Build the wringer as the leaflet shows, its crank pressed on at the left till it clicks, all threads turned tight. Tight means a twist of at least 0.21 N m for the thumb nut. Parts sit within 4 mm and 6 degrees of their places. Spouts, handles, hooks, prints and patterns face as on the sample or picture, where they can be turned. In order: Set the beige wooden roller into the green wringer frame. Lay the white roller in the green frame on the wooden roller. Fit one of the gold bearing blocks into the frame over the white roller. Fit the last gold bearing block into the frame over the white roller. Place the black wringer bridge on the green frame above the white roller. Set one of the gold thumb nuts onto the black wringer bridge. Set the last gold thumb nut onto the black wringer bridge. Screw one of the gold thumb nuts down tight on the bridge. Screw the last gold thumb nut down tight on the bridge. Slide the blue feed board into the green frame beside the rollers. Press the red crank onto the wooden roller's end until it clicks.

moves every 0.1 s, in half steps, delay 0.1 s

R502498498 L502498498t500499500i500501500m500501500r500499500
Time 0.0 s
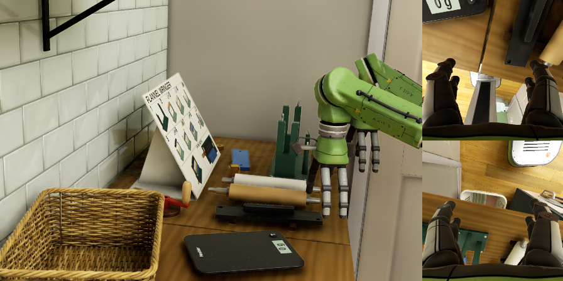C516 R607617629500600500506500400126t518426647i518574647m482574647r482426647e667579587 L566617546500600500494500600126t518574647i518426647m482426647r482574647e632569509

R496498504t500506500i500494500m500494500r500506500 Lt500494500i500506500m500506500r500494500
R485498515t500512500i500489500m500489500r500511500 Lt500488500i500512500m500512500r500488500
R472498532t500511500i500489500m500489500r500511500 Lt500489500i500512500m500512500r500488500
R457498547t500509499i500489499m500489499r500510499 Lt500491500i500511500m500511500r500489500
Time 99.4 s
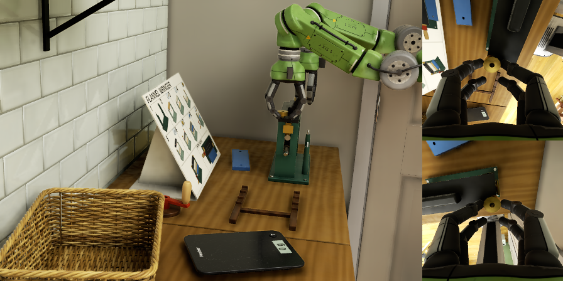C516 R577588696500600500533500594027t518478646i518521646m482518646r482482646e654539692 L553588638500600500600500497027t518520646i518478647m482482645r482518646e622551615

R493498488500598502500 L490498505500600500500m500513495r500487495
R491498487500616502500t500515495i500481493m500489496r500510496 L489496509500618500500t500487496i500521493m500511497r500490497
R489498491500622502500m500494498 L491496513500622500500
R486498495498622500500 L493496515500624500500m500505499
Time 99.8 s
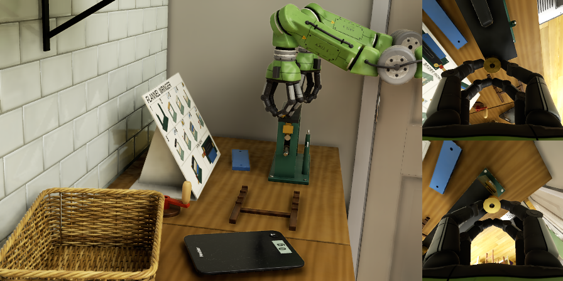C516 R575589693500600500586500550023t518480646i518519646m482506641r482494641e651542691 L550589639500600500574500432024t518519646i518479646m482493641r482506641e621548616

R486498497498620500500 L497498516500624500500m500505498r500495498
R486498503500620500500 L501498520500622500500
R486498507500620500500 L505496520500622500500
R489498511500622500500 L509496519500622500500
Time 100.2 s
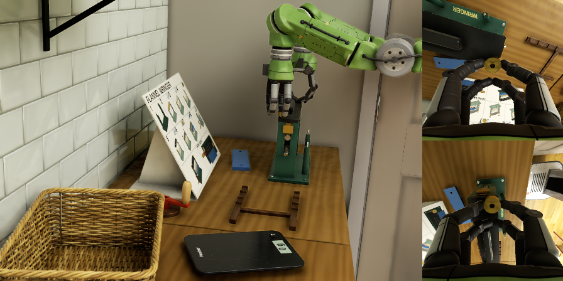C516 R571589693500600500594500466023t518481646i518519646m482506641r482494641e647546691 L548589643500600500494500400024t518519646i518480646m482494642r482506642e620544617

R491498513500622502500 L513498517500622500500
R495498516500620502500 L517498515500622500500
R499498518500620500500 L521498513500622500500
R501498518500620500500 L523498508500622500500
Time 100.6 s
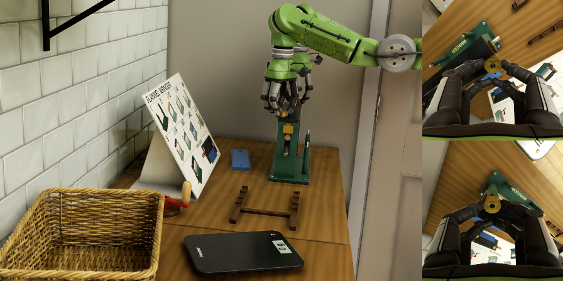C516 R569589695500600500544500410023t518481646i518519646m482506641r482494641e643549692 L549589646500600500426500433024t518520646i518480646m482494642r482506642e621541619

R505498520500620500500 L524498504500622500500
R511498519500620500500 L524498500500622500500
R513498517500620500500 L524498496500622500500
R517498515500620500500 L522498493500622500500
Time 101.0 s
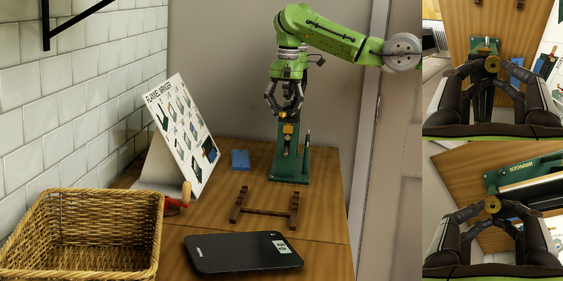C516 R569589699500600500450500414023t518481646i518520646m482506641r482494641e642552694 L554589647500600500403500526024t518520646i518480646m482494642r482506642e625540619

R519498511500620500500t501512495i499479492 L519498489498622500500
R523498508500620500500 L517498487498622500500
R522498505500620500500 L515498485500622500500
R524498500500620500500 L509498481500622498500e501490492
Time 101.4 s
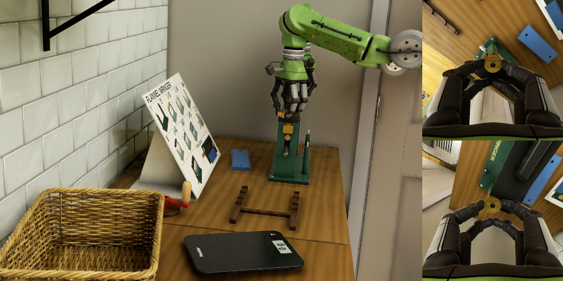C516 R572589702500600500401500483023t518481646i518520646m482506641r482494641e644554695 L557589644500600500458500591024t518520646i518480646m482494642r482506642e628538617

R524498496500622500500 L507498482500622498500
R522498493500622500500 L503498482500622500500
R519498491500612500500 L499498484500614500500e494496494
R514498493500572500500 L499498490500572500500
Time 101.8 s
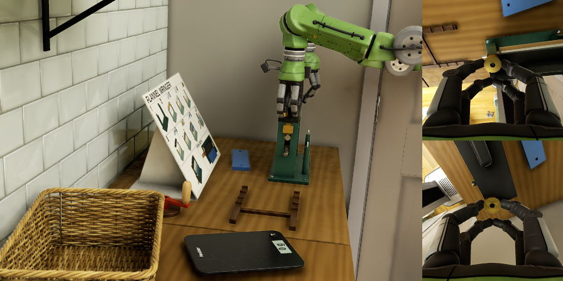C516 R576589701500600500424500565023t519481646i518519646m482506641r482494641e648554695 L557589640500600500543500590024t518520646i518480647m482494642r482506642e630535615

L502498496500528500500
hold
Rt500509497i499486495m500500501r500500501
Rt500505498i499492497m500502501r500498501 Lt500490496i500515495m500504498r500496498
R504498500500496500500t500502499i500497499m500501500r500499500 L506498502500496500500t500496499i500505499m500501500r500499500
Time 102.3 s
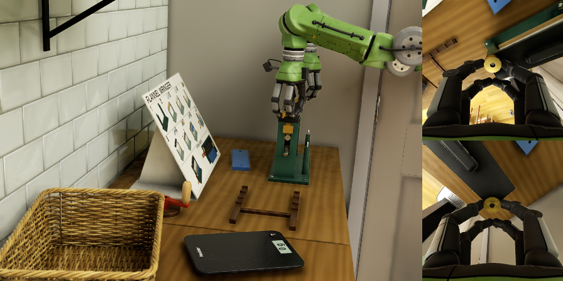C516 R576589700500600500439500579023t519480646i518519646m482506642r482493642e649554694 L556589640500600500562500579024t518519646i518480647m482494642r482506642e629536614

R504498502500486500500t500500499i500501500m500499499r500501499 L506498502500486500500t500501500i500499500m500499500r500501500
R498498506500446500500t500499500m500500499r500500499 L509498507500448500500t500502500i500499500m500499500r500501500
R493498509500402500500t500499500i500501500m500501500r500499500 L509498513500408500500t500502500i500499500m500498500r500502500
R486498507500382500500t500498500i500501500m500503500r500498500 L507498516500390500500t500503500i500498500m500497500r500503500
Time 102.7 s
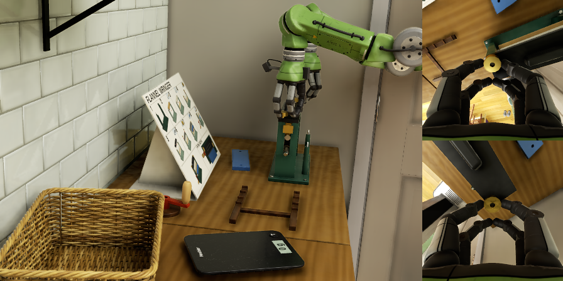C516 R576589701500600500427500568027t519479646i518522646m482507642r482493642e648553695 L557589640500600500548500588027t518521646i518478647m482492642r482507642e629537614

R484498503500378500500t500496500i500503499m500508501r500492501 L503498516498386500500t500505500i500496499m500492501r500508501
R484498499500378500500i500504500m500512503r500487503 L499498516500384500500t500503500i500496499m500488503r500513503
R484496495500376500500i500503500m500513504r500487504 L497498516500384502500i500498499m500488503r500513503
R485496491500376500500i500501500m500510503r500490503 L495498512500386502500m500490503r500510503
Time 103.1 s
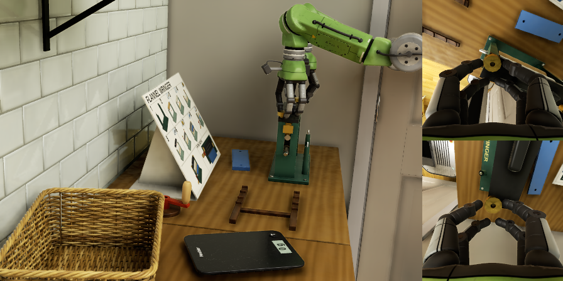C516 R573589702500600500400500499032t519476646i518524646m482512642r482488642e646549695 L557589644500600500479500598033t518525646i518475647m482487643r482512643e628540617

R489498489500378502500t500500501m500506502r500494502 L491498511500386500500i500501500r500507502
R491498487500378502500 L489498509500384500500m500496501
R495498482500378500500m500502501 L486498505500384500500
R499496482500378500500r500499500 L486498501500386500500
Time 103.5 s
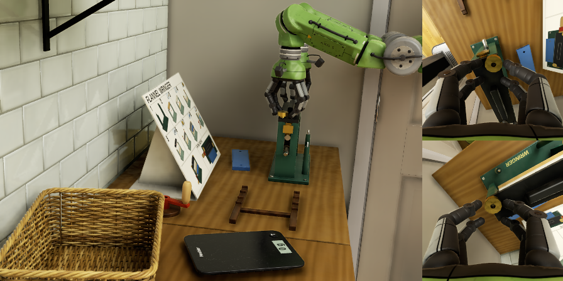C516 R569589700500600500448500415035t519474647i518526646m482524646r482476646e645544694 L555589647500600500409500541035t518525646i518474646m482476646r482524646e625543619

R503498482500378500500m500501500 L486498497500386502500
R507498480500376500500 L488498495500386502500
R511498481500378500500e509462491 L489498491500386500500e488502501
R515500483500378500500e512472493 L491500491500384500500e486500497
